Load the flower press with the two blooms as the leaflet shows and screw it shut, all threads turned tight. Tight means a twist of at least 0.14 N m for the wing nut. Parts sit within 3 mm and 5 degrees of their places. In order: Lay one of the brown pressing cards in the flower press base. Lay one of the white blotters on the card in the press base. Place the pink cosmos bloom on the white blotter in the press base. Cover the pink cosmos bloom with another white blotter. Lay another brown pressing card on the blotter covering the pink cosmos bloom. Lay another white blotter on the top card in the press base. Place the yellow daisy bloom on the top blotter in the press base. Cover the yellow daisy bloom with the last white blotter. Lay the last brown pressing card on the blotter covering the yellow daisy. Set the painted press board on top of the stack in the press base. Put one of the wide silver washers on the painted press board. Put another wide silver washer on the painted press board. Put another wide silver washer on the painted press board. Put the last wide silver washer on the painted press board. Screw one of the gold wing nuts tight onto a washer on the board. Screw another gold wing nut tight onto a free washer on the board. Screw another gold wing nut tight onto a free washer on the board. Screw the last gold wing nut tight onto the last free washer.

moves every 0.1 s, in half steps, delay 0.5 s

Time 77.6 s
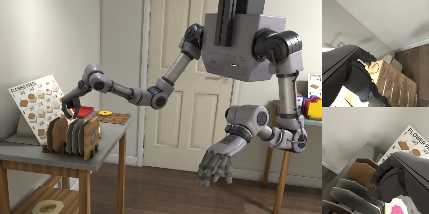C516 R405611570503600499401503514009t515535624i521558625m505559625r489540566l473537559e497591598 L543610445491596472584522549096t515512623i526395624m505394625r484394622l460398603e626602514

R504526499497498487500
R502526499497498487500
R502518501
hold
hold
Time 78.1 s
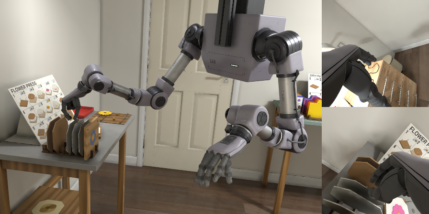C516 R405613570506600499401506514010t515534624i522559625m505560625r489540567l473538560e497591598 L543610444491596472584522549096t515512623i526395624m505394625r484394622l460398603e627602514

hold
Rt500502500i500497500m500497500
Rt500504500i500495500m500496500
Rm500496500
Rt500503500i499494500m500495500
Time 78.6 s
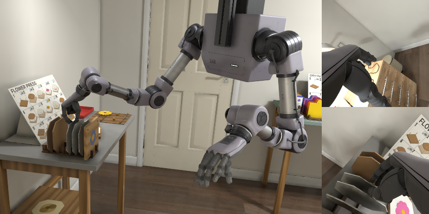C516 R406617570513599498402513513010t515534624i522559625m505560625r489540567l473538560e496590599 L543610444491596472584522549096t515512623i526395624m505394625r484394622l460398603e627602514

Rt500503500i500495500m500495500
Rt500503500m500495500
Rt501502499i500498499m500500499r500500499l500500499
Rt501508497i500496498m500498498r500500498l500500498
Rt502513495i500494497m500496497r500500497l500500497
Rt502513495i499493497r500500497
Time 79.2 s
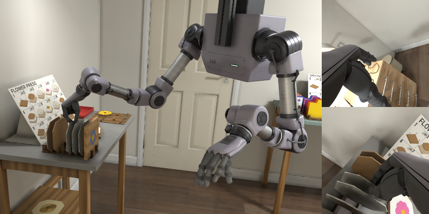C516 R406617570513599498402513513001t515538624i521554626m505554625r489540567l473538560e496590599 L543610444491596472584522549096t515512623i526395624m505394625r484394622l460398603e627602514

Rr500500497l500500498
Rt501512496m500495498r500500497l500500498
Rr500500497l500500498
Rr500500497l500500498
hold
